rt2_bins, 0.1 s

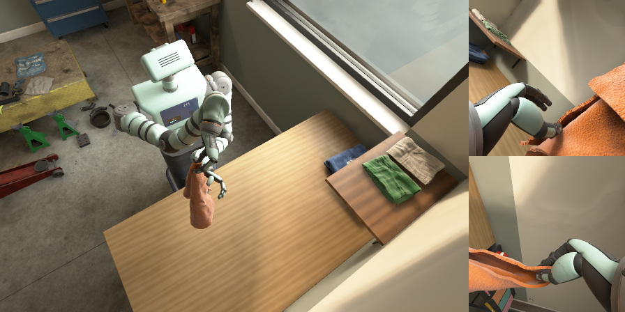R 533 -94 656, 11 -78 -61, 98 0 18, 0, tips 12 30 106, 19 40 105, 4 41 106. L 515 -46 325, 79 -61 0, -61 -79 1, 36, tips 13 -15 104, 18 -64 106, 3 -64 105. Base. Camera 864 -174 1342, -41 26 -88, 49 87 3

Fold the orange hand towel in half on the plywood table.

0 128 128 128 128 128 128 255 128 128 128 128 128 128 128 128 128 131 128 128 128 128 128 142 128 128 128 128 128 128 128 128 128 128 128 128
